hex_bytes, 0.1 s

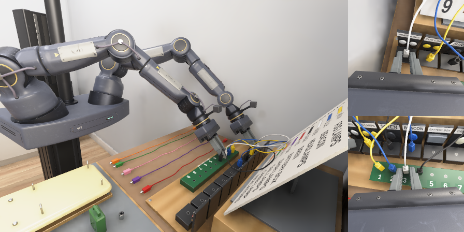R 203 332 561, 60 71 -38, -53 0 -85, 16. L 359 332 637, 55 71 -45, -63 0 -78, 16. Base. Camera 382, 2 34 94, 100 -7 0

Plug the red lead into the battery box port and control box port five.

7F78017AC800800800DB37FB8007AF800800800DB3800800800
